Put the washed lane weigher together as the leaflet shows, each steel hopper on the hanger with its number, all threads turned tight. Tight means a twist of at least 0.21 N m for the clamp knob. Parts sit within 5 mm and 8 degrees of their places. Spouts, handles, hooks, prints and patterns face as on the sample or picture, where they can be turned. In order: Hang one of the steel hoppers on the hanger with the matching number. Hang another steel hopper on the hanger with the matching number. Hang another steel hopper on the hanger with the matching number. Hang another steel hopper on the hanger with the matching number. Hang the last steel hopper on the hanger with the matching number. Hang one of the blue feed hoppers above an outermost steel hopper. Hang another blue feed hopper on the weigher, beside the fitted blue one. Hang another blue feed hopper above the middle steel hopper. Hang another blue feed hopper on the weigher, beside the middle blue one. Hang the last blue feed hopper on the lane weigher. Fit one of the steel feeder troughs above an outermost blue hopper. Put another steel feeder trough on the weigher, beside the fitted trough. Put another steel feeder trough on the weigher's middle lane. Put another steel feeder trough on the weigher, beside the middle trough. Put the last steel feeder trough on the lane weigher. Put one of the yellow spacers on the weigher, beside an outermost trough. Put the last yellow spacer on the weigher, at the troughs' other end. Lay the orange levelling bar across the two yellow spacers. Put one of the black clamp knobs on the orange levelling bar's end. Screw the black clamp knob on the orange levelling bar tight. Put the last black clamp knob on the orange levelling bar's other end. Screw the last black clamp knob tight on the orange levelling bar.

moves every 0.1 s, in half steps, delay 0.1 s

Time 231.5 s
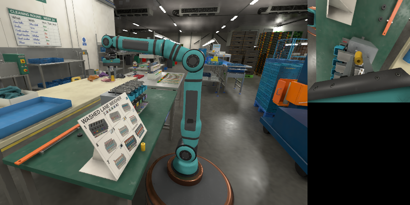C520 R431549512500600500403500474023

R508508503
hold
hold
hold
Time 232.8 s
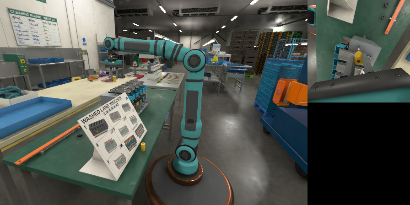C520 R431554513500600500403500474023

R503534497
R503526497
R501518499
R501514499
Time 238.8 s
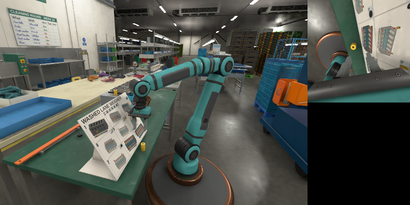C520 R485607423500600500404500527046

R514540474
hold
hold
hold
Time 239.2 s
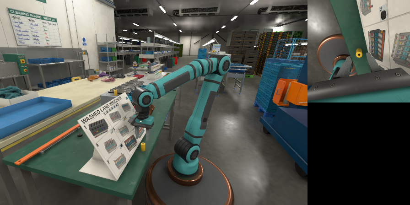C520 R487614419500600500405500530046

R501500499
R501500499
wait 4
R499502499
hold
hold
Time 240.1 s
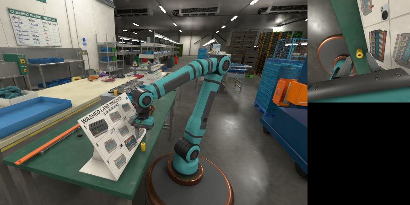C520 R487614419500600500405500530046

hold
hold
R502504509
R505514514
R505540517
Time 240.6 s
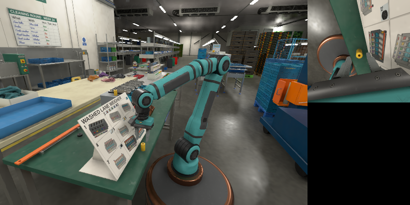C520 R487615420500600500405500530046

R504564510
R501572504
R501564501
R500540500
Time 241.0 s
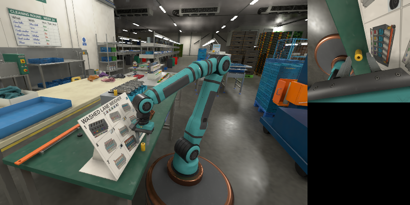C520 R488626422500600500405500530046

hold
hold
R501502499500500500467
hold
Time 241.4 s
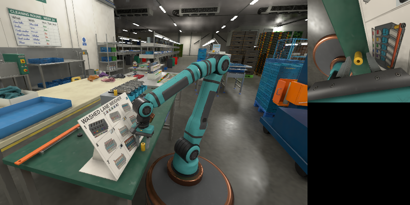C520 R488627422500600500405500530033

hold
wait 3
R501486499
R501468501
R498434513500498500500
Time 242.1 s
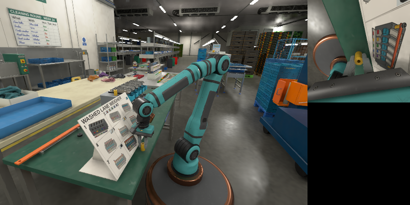C520 R488626422500600500405500530022

R496404525500496500500
R494382544500494500500
R494370556500492500500
R493366566500490500500
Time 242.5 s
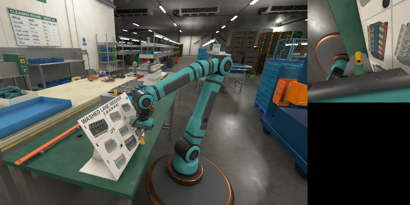C520 R487613426500600500404500528022

R491364570501490501500
R489368577503488500500
R489372586503488500500
R488384597501488499500
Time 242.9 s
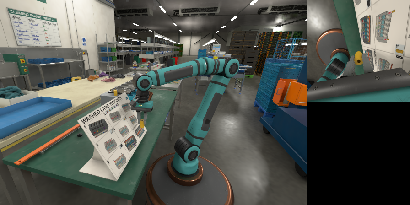C520 R485593437500600499403500522022

R485396608500488500500
R484412620501488501500
R482428632503488500500
R482446641503490500500
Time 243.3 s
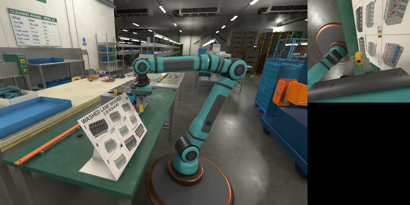C520 R483577453500600499401500516022

R480460648503490500500
R479470649503490500500
R480474651503490500500
R479476652503490500500
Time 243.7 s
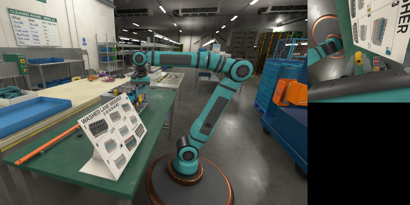C520 R480570475500600498401500510022

R480476653503490500500
R480476653503488500500
R480476653503488500500
R480476653503488500500
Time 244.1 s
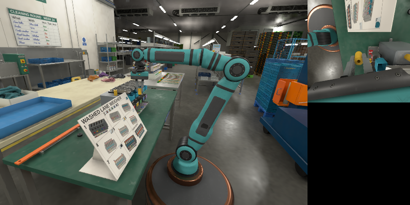C520 R477567498500600498400500505022

R480476653503490500500
R480476653503490500500
R480476653503490500500
R480476653503490500500
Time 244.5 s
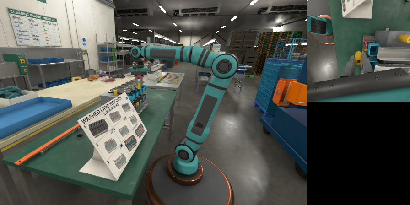C520 R474563521499600499400499499022

R480476653501490499500
R480476653501490499500
R480476653501488499500
R480478653503488500500
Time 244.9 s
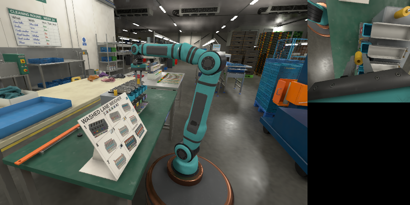C520 R471559544500600499400500494022

R481476652503488500500
R483476651503490500500
R481474649500490500500
R481474649500490500500
